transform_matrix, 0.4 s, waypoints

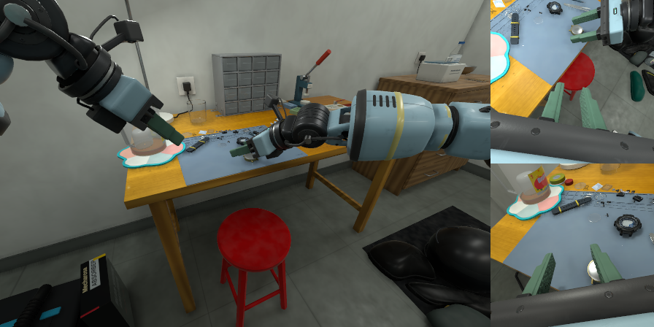R 740 -228 793, 74 44 -50, 52 -86 0, 54. L 641 -47 904, 28 -56 -78, -91 -42 -3, 26. Camera 285 -37 1046, 78 -35 -52, -41 -91 0
right matrix: 0.431 0.516 0.741 0.740 0.261 -0.857 0.445 -0.228 0.864 0.001 -0.504 0.793; gripper: 0.054
left matrix: 0.315 -0.906 0.284 0.641 -0.713 -0.423 -0.559 -0.047 0.627 -0.027 -0.779 0.904; gripper: 0.026

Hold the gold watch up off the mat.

right matrix: 0.447 0.458 0.768 0.740 0.232 -0.889 0.395 -0.268 0.864 0.001 -0.503 0.784
left matrix: 0.315 -0.906 0.284 0.641 -0.713 -0.423 -0.559 -0.047 0.626 -0.027 -0.779 0.904
